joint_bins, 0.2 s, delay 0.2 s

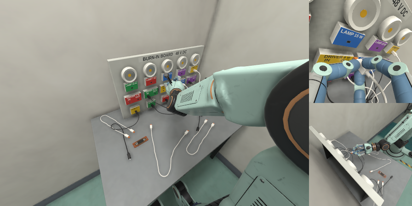R joints 15 -10 132 33 -41 67, 489 -222 1055, 80 -59 -12, -58 -81 6, 6, tips 0 -10 143, 11 5 144, -11 4 144. Torso joints 87. Base. Head -31 39. Camera 74 165 1344, 66 -41 -63, -52 -85 0

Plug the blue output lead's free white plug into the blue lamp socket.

125 142 120 130 112 133 0 128 128 128 128 128 128 128 128 128 128 128 128 128 128 128
